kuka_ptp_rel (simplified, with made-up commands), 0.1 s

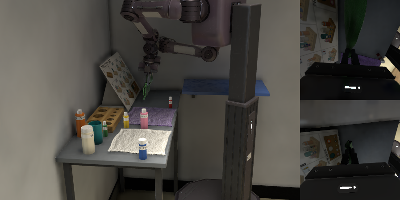R joints 19 -4 -15 82 4 -92 72, 565 -105 133, 15 2 -99, -86 -49 -14, 6. L joints 93 14 -124 95 -59 -8 109, 458 71 132, 12 7 -99, -86 -49 -14, 8. Torso joints 870. Base. Camera -762 1599 688, 58 -75 -32, -79 -61 -2

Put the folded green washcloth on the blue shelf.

R: PTP_REL {A1 -0.36, A2 0.05, A3 0.11, A4 -0.49, A5 -0.06, A6 0.43, A7 -0.12}
R: GRIP(4.3)
L: PTP_REL {A1 -0.80, A2 -0.16, A3 -0.18, A4 -0.67, A5 0.64, A6 0.13, A7 -0.44}
L: GRIP(6.3)
